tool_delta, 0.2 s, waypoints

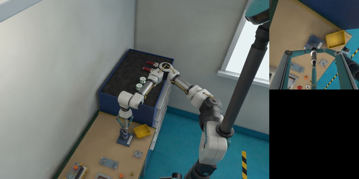R -18 1201 882, 1 100 0, 94 -1 -34, 21, tips 0 -17 199, 15 8 199, -15 9 199. Camera 1340, 3 69 73, 100 -4 0

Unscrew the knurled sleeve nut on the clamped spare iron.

R500501499501500391486t500513496i485492494m517492493
